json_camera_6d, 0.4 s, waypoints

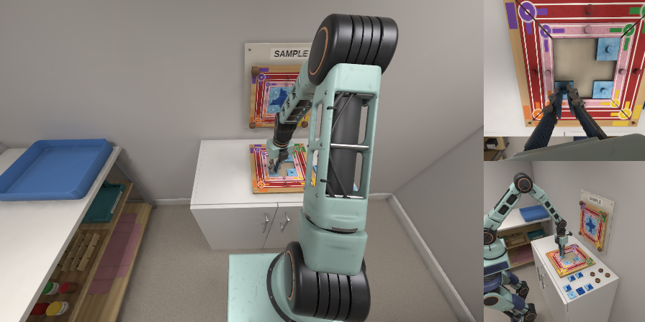R 152 42 831, 0 64 77, 96 -21 18, 13. Base. Camera 1509, 0 -64 -77
{"arm": {"position": [0.152, 0.042, 0.831], "rotation": [-0.281, -0.736, 0.616, 0.960, -0.214, 0.183], "gripper": 0.013}, "base": [0.000, 0.000, 0.000]}

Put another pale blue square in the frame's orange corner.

{"arm": {"position": [0.152, 0.038, 0.826], "rotation": [-0.282, -0.736, 0.616, 0.959, -0.220, 0.177], "gripper": 0.021}, "base": [0.000, 0.000, 0.001]}
